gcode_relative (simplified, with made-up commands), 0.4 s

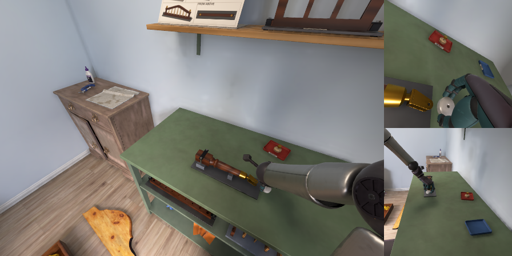R 504 86 68, 0 1 -100, 90 -44 0, 35, tips 15 20 125, 24 68 125, 6 72 125, -10 42 56, -22 42 51. Base. Camera 17 196 705, 68 38 -63, 49 -87 0

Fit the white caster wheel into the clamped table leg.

G91 G1 X0.5 Y22.5 Z0.1 A0.0 B0.0 C0.0 S20.7
